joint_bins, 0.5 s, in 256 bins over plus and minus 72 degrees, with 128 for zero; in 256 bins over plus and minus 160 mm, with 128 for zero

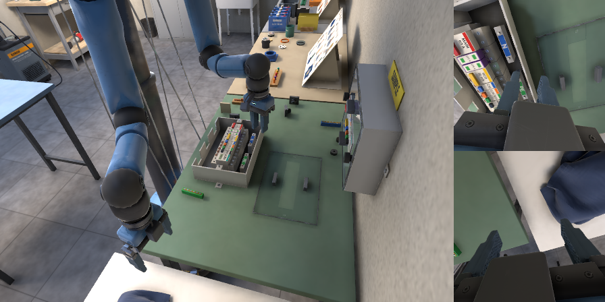R joints 48 11 96 0 -107 -48, 361 -528 132, 0 0 -100, 0 -100 0, 94. L joints -33 10 100 -1 -109 106, 430 -7 148, 3 0 -100, 96 -28 3, 30. Torso joints 832. Base. Camera 719 -727 738, -38 64 -67, 89 45 -8

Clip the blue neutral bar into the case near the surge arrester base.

128 128 128 128 128 128 255 159 134 119 128 134 56 82 128 128 128 128
